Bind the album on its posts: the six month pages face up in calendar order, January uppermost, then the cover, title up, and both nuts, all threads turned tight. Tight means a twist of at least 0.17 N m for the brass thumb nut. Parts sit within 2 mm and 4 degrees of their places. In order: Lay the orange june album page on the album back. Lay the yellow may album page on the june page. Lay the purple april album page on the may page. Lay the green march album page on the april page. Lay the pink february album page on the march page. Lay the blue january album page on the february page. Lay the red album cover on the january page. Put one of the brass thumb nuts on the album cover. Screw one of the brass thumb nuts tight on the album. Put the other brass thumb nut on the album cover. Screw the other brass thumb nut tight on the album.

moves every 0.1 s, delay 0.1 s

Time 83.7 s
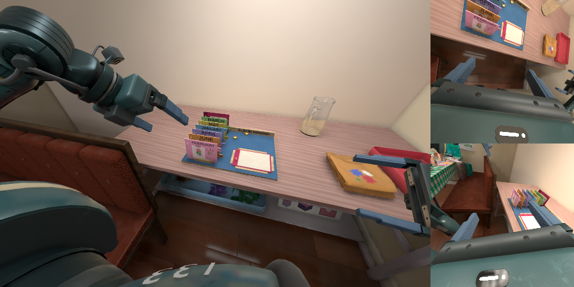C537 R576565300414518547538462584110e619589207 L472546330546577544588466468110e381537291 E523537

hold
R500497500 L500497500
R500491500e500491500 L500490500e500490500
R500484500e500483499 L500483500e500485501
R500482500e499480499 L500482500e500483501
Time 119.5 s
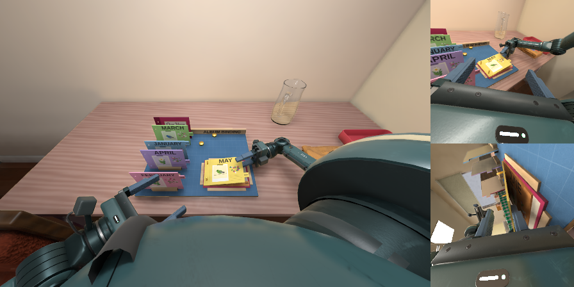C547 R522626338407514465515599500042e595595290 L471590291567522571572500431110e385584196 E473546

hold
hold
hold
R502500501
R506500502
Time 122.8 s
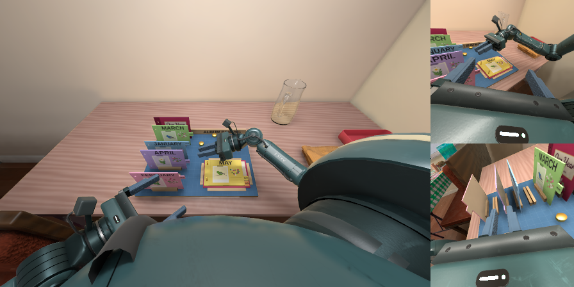C547 R482612341406535497500508600020e584602289 L471591291567522571572500431110e385584196 E473546

R485505500506500500500e487507499
R491503501502500500500
R496501501
R499501500500500500500
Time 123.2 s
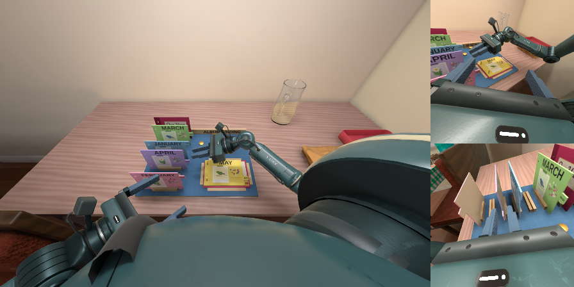C547 R476614341406534499499500600020e579605288 L471591291567522571572500431110e385584196 E473546

hold
hold
hold
R496501499
R491503498
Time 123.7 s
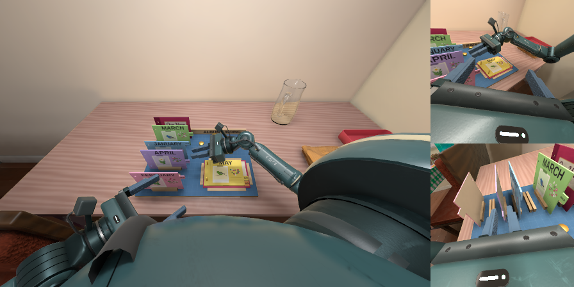C547 R476615341406534499499500600020e579605288 L471591291567522571572500431110e385584196 E473546

R484505498
R479507499
R475509500
R474510500
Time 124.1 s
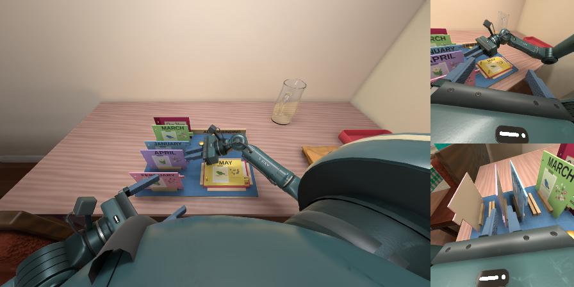C547 R469617340406534499499500600020e575607289 L471591291567522571572500431110e385584196 E473546

R479508500
R485505500
R493502500
hold
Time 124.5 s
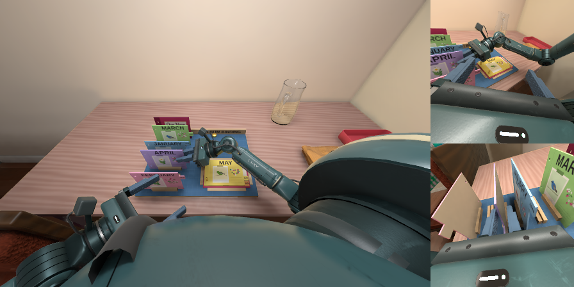C547 R461620340406534499499500600020e568608291 L471591291567522571572500431110e385584196 E473546

R500500500
R500500500500500500492
hold
R500500500500500500492
R500500500500500500495
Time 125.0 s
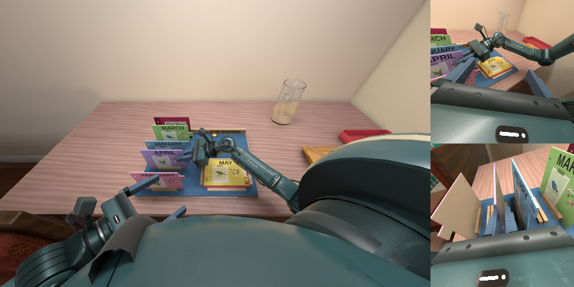C547 R461620340406534499499500600012e567608291 L471591291567522571572500431110e385584196 E473546

hold
R500500500500500500497
hold
hold
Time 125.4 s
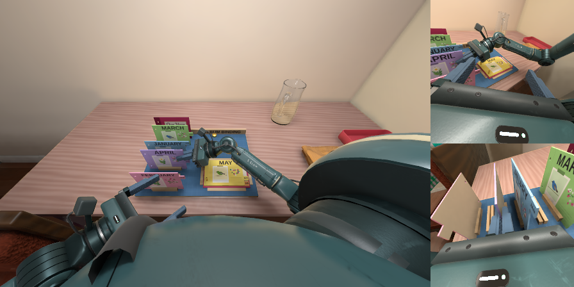C547 R461620340406534499499500600003e567608291 L471591291567522571572500431110e385584196 E473546

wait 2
R501496500
R502491500
R504482500
R506474500499500500500
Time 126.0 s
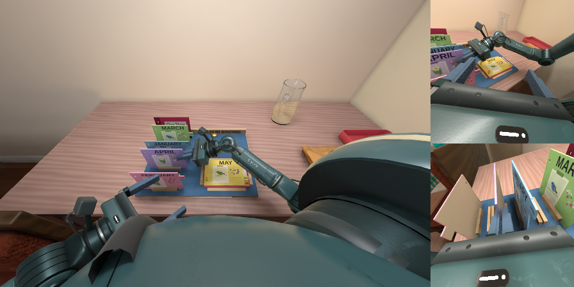C547 R461617340406534499499500600003e568608292 L471591291567522571572500431110e385584196 E473546

R511466500496500500500
R515464499492500500500e510492509
R520470499489501499500e512493506
R524480498486501499500
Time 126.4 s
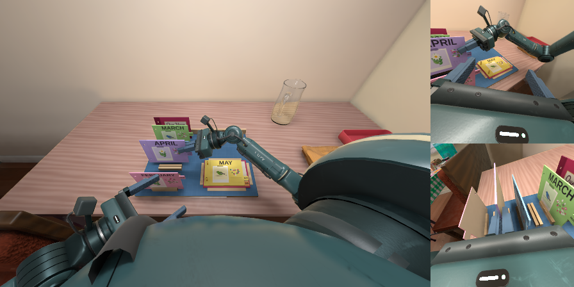C547 R466604340406535497500508600003e573604295 L471591291567522571572500431110e385584196 E473546

R527492498483501499500
R529500498482501499500
R530505499482501499500
R530506498481501499500
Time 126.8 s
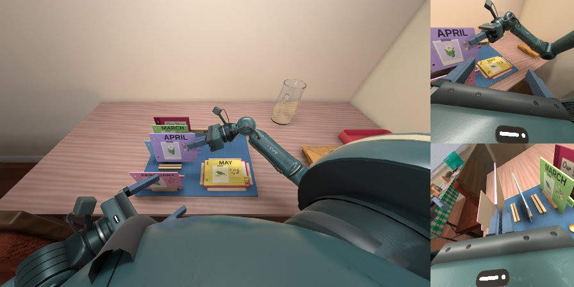C547 R478601339407535490502532595003e581602294 L471590291567522571572500431110e385584196 E473546

R529506498481501499500
R529505499482501498500
R530506499482501498500
R530506498482502499500
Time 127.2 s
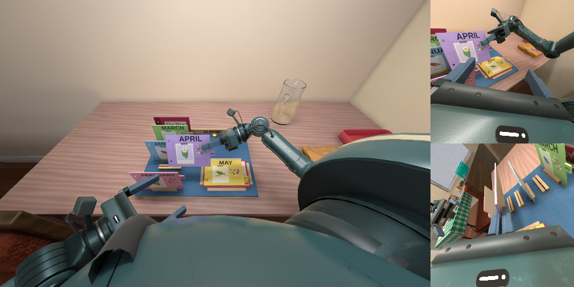C547 R491603339407534483505556583003e588599291 L471590291567522571572500431110e385584196 E473546

R530505498482502499500
R529505499482501499500
R529505499482501499500e510495494
R528506498482501498500
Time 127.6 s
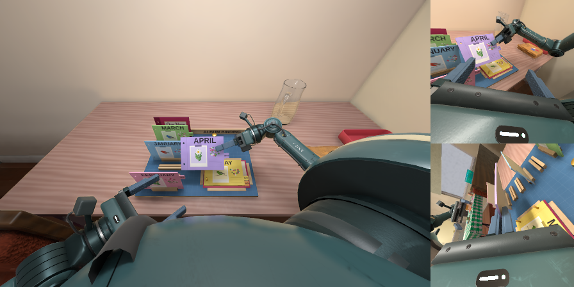C547 R503605338407530476508576565003e594596288 L471590291567522571572500431110e385584196 E473546

R524508498482501498500
R520511499482501499500
R516513499481501499500
R513514499481501499500
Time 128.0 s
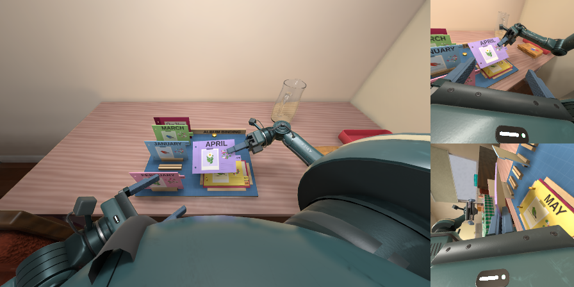C547 R512608338408526472511589545003e597595287 L471591291567522571572500431110e385584196 E473546

R512515499482501498500
R512515500482502498500
R512515500483502498500
R510515499484501499500
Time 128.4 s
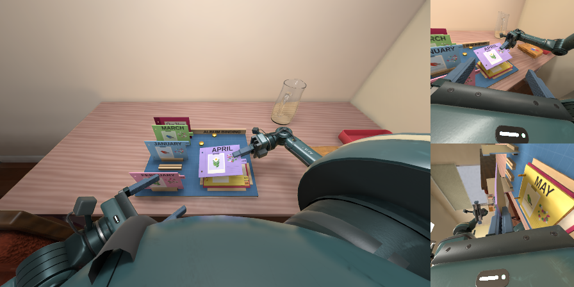C547 R518614338407519468514597519003e597594287 L471591291567522571572500431110e385584196 E473546

R508514499488500499500
R505514500492500500500
R502512500496501500500
R500509500
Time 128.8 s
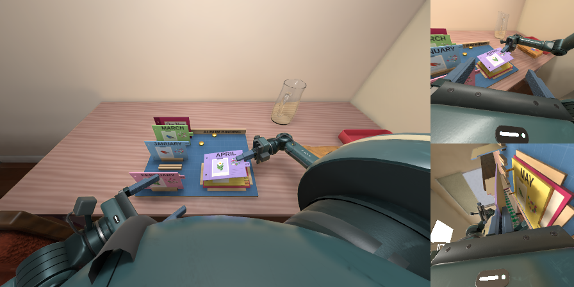C547 R522620337407514465515599501003e596595288 L471591291567522571572500431110e385584196 E473546

R500506500
hold
R500502500
R500501500
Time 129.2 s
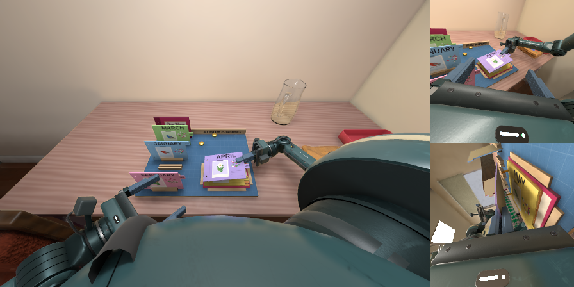C547 R522623337407514466515599500003e595596288 L471591291567522571572500431110e385584196 E473546

hold
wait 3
R500501499
hold
R501502499
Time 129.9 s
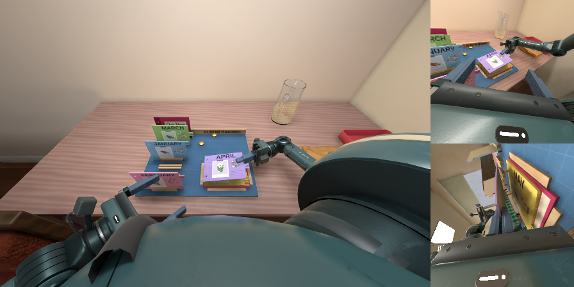C547 R522624337407514466515599500003e595596287 L471591291567522571572500431110e385584196 E473546

R501503499
R500505499
R499505500
R500505500
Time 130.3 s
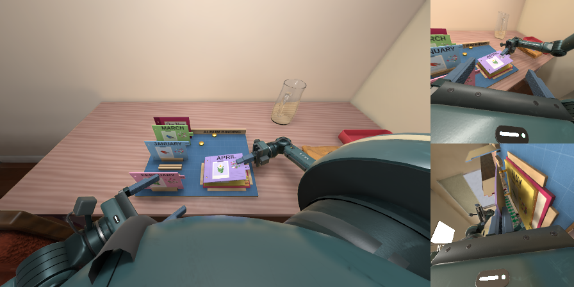C547 R522625337407514466515599500003e595596287 L471591291567522571572500431110e385584196 E473546

R500504500
hold
R500501500
hold
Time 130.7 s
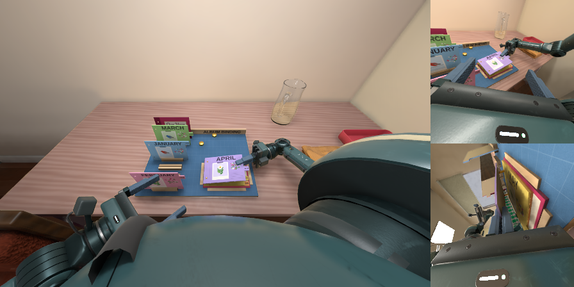C547 R522626337407514466515599500003e594597287 L471591291567522571572500431110e385584196 E473546

hold
hold
R500500500500500500540
R500500500500500500540
R500500500500500500540
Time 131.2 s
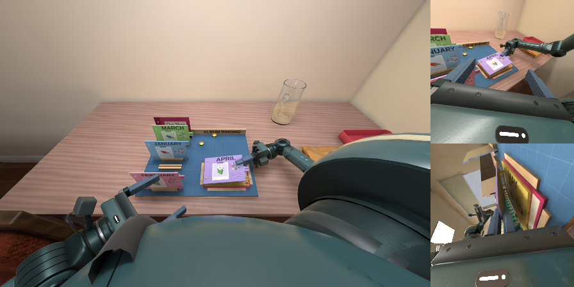C547 R522627337407514466515599500011e594597287 L471591291567522571572500431110e385584196 E473546

R500500500500500500535
hold
hold
hold
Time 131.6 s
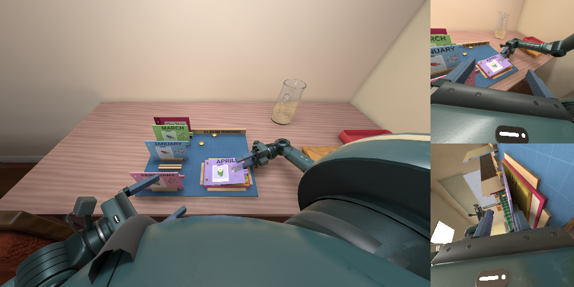C547 R522627337407514466515599500050e594597287 L471591291567522571572500431110e385584196 E473546

hold
R502500501
R506500502
R512499505
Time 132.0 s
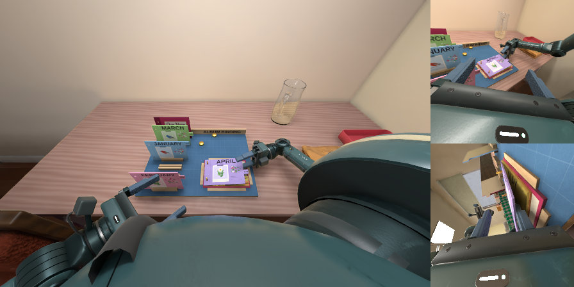C547 R522627337407514466515599500050e594597288 L471591291567522571572500431110e385584196 E473546

R518499507
R521497508501499500500
R520492507504499500500
R512485507509499500492
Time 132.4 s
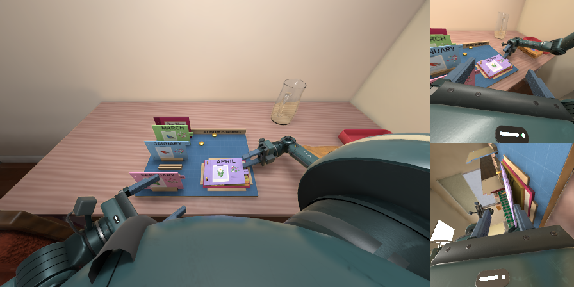C547 R531625340407515466515599502050e596594290 L471591291567522571572500431110e385584196 E473546

R502480506513499501500
R493479508516499501492e501498500
R485482511518499502500e496502503
R480485513518499502492
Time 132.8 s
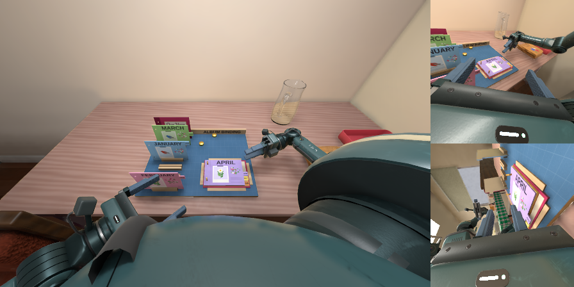C547 R530618343408520468514597521036e598592290 L471591291567522571572500431110e385584196 E473546

R478486514518499501500
R478486514518499501492
R478486514519498501500
R478487514518498502500
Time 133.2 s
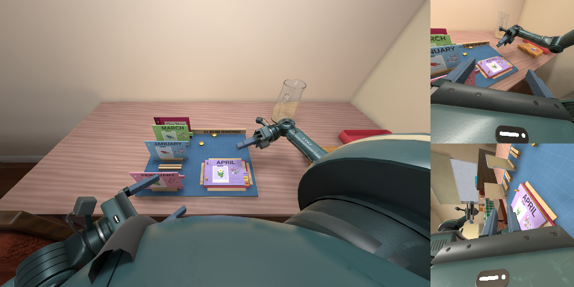C547 R520612349408526472511588546020e595593293 L471591291567522571572500431110e385584196 E473546

R478487515518499502500
R478489516518499502500
R477492516518499501500
R476498517518499501500
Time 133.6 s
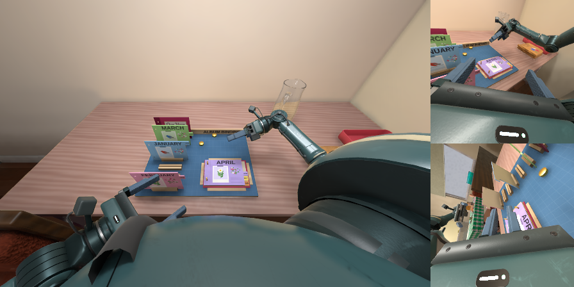C547 R510607356408531478507570571020e588594300 L471591291567522571572500431110e385584196 E473546

R475502517519499501500
R475505518518499501500
R475506519518499502500
R475507519518499502500
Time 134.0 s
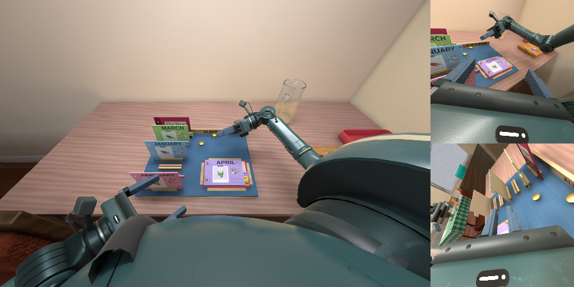C547 R499608364407534485504549587020e580595304 L471590291567522571572500431110e385584196 E473546

R475507518518499501500
R474506519519499501500
R474506518519499501500
R475506518518499501500
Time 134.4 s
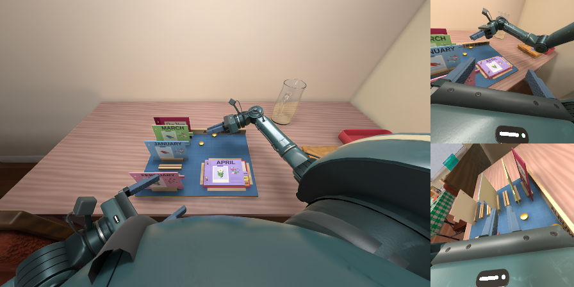C547 R488611372407535492501523597020e571596309 L471591291567522571572500431110e385584196 E473546

R476506518517499501500
R477505516515500501500
R480506511511500501500e480502503
R485504506506500501500
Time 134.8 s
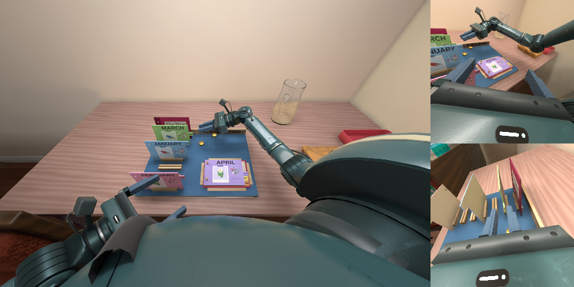C547 R479613378406535498499504600020e564596311 L471591291567522571572500431110e385584196 E473546

R491503503
R496502501
hold
hold
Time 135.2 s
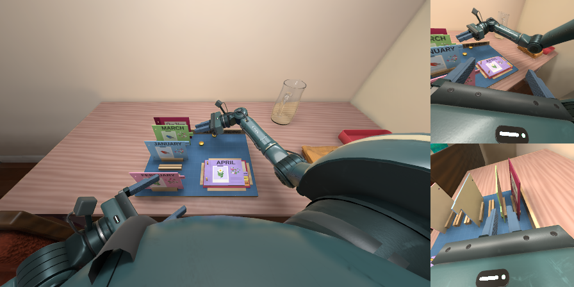C547 R476614379406534499499500600020e559597312 L471591291567522571572500431110e385584196 E473546

R496501499
R491503499
R484506500
R479507500
R475509499
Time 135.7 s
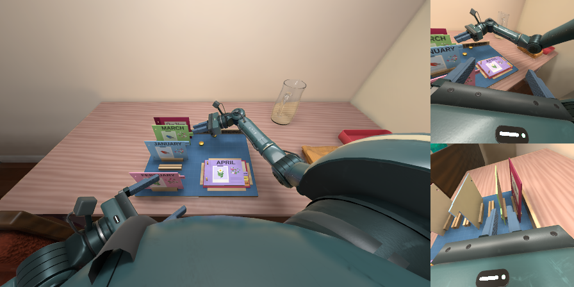C547 R471616379406534499499500600020e555597312 L471591291567522571572500431110e385584196 E473546

R474509499
R479508500
R485506500
hold
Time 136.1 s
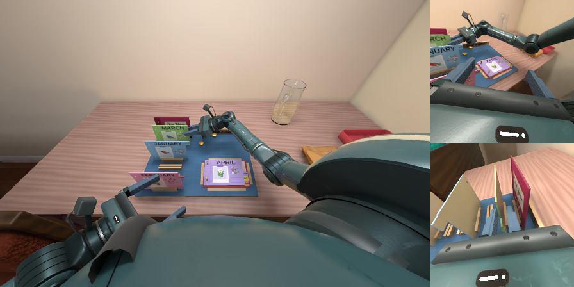C547 R462619378406534499499500600020e549596313 L471591291567522571572500431110e385584196 E473546

R498501500
hold
R500500500500500500492
hold
R500500500500500500492
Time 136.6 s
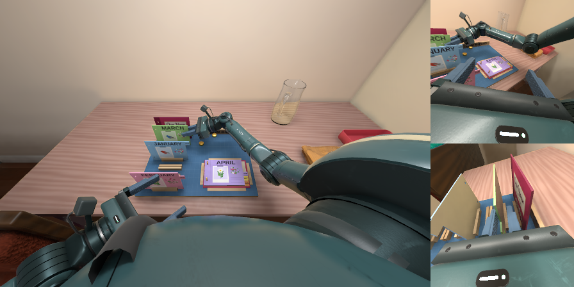C547 R460620378406534499499500600020e548596313 L471591291567522571572500431110e385584196 E473546

R500500500500500500495
hold
R500500500501500500497
hold
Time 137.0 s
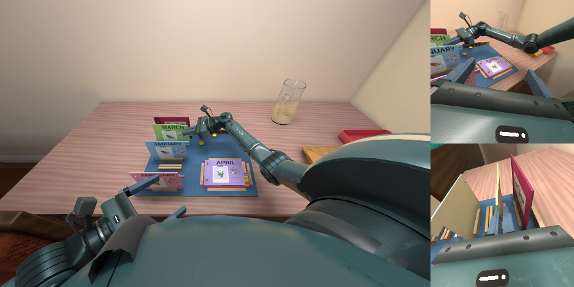C547 R460620378406534499499500600005e548596313 L471591291567522571572500431110e385584196 E473546

hold
hold
hold
R501496504
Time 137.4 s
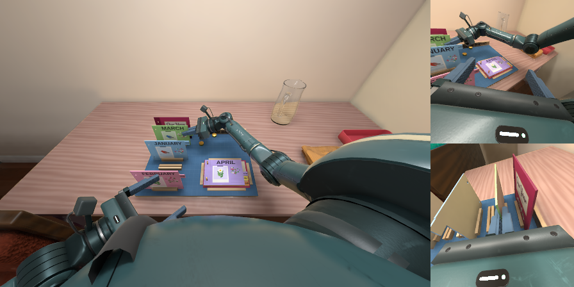C547 R461621378406534499500501600003e548597313 L471591292568522570571500430110e383584198 E473546

R502490504501501500500
R505478504
R509468504500501500500
R513463500496500499500
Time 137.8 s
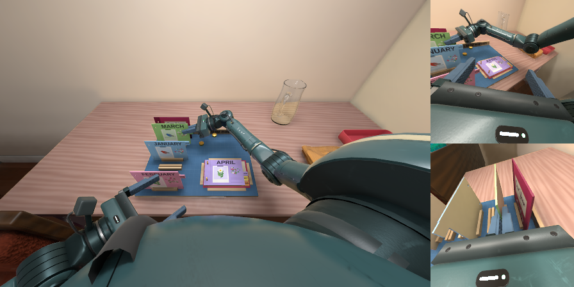C547 R461616378406534499499501600003e550596314 L471591291567522571572500431110e385584196 E473546

R516458499493500499500e514492507
R519452499491500500500
R521452498490500500500
R523457496488501499500
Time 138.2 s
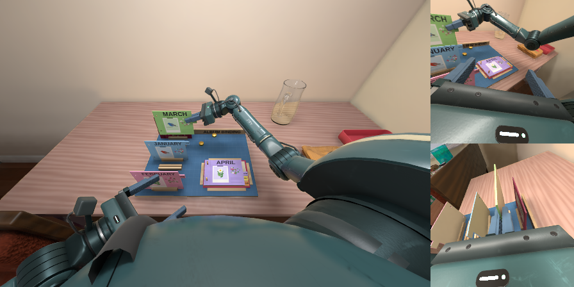C547 R469596378406535496500511599003e558591318 L471591291567522571572500431110e385584196 E473546

R524465492487501499500
R526479486485501499500
R527492480483501499500
R528502475482501499500e524508485
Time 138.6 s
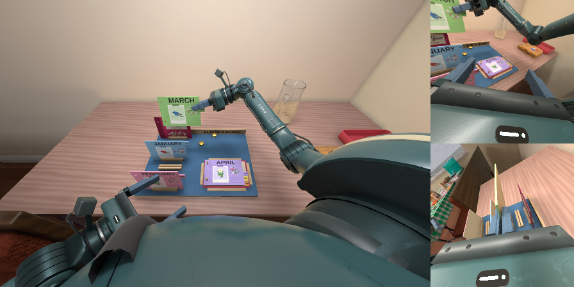C547 R478584375407536492502528596003e564588319 L471591291567522571572500431110e385584196 E473546

R529505473481501499500e524509482
R529507472481501499500
R529507473481501499500
R529507473481501499500
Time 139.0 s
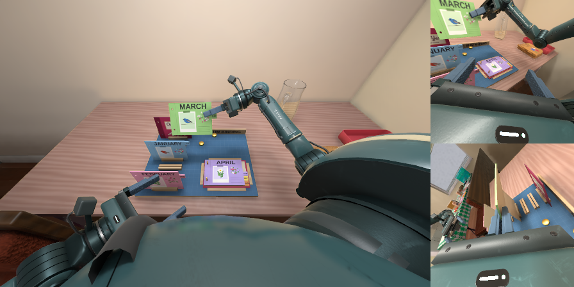C547 R490585364407534484505553585003e576591312 L471591291567522571572500431110e385584196 E473546

R529506473481501499500
R529506473481501499500
R528507473481501499500
R526511475481501499500
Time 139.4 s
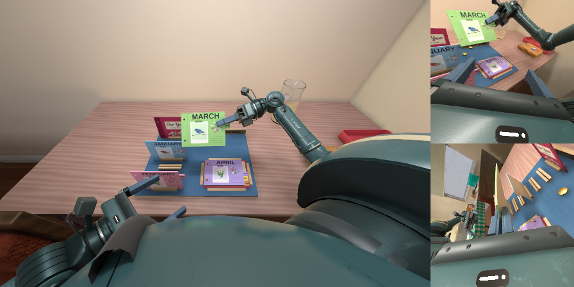C547 R502588353407530478508574567003e587592302 L471591291567522571572500431110e385584196 E473546

R523517479481501498500e515503478
R519525484481501498500
R515530489481501499500
R513534491481501499500
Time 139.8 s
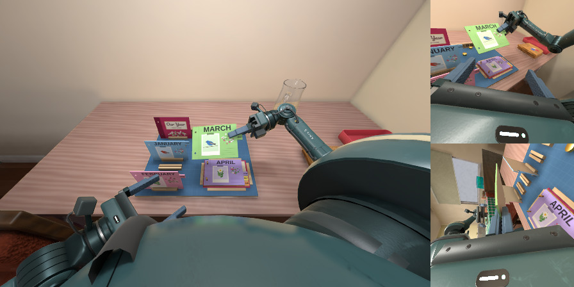C547 R513596343408525471512591540003e595594291 L471591291567522571572500431110e385584196 E473546

R513536491481501499500
R512536491481501498500
R512534492482501498500
R509530494485501499500
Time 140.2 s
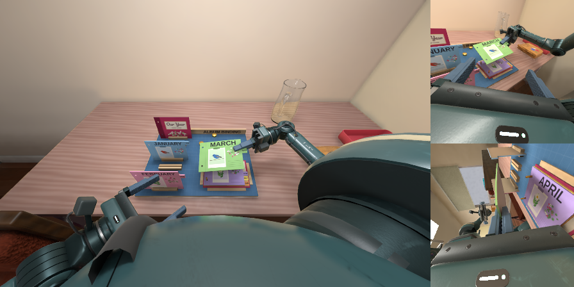C547 R518609339407518467514598516003e595595288 L471591291567522571572500431110e385584196 E473546

R506525496490501499500
R503519498495500499500
R502513499
R500507500500500500500
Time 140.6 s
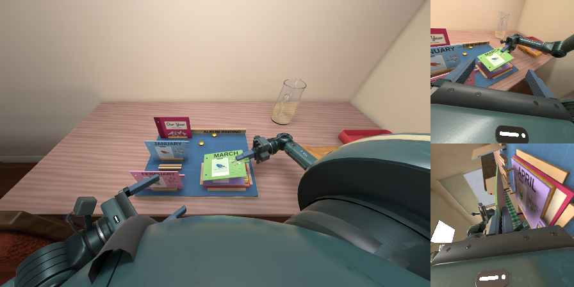C547 R521620337407514466515599500003e594597286 L471591291567522571572500431110e385584196 E473546

R500504500
hold
hold
R500500500
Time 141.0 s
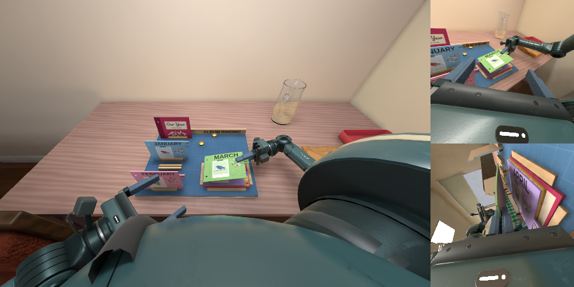C547 R521622337407514466515599500003e593598287 L471591291567522571572500431110e385584196 E473546

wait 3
R500501501
R500503501
R500504500
R500505500
R500505500
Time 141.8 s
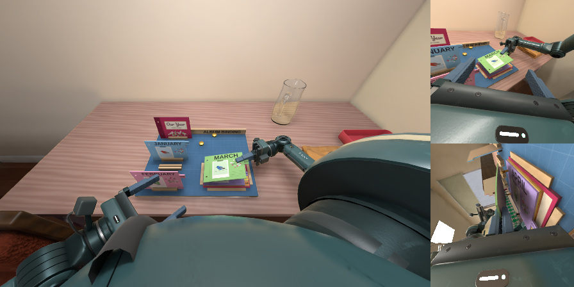C547 R522624337407514466515599500003e593598287 L471591291567522571572500431110e385584196 E473546

R500505500
R500505500
R500504500
R500503500
